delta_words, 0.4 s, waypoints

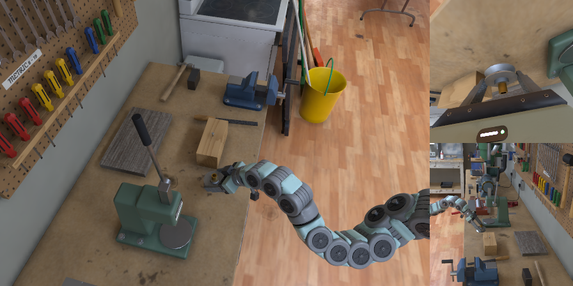R 7 977 576, -56 74 36, -54 0 -84, 78. Base. Camera 1057, 1 79 61, 100 -1 0

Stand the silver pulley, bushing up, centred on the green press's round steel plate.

R left 61 up 7 near 125 ccw 18 close 10 B500500500
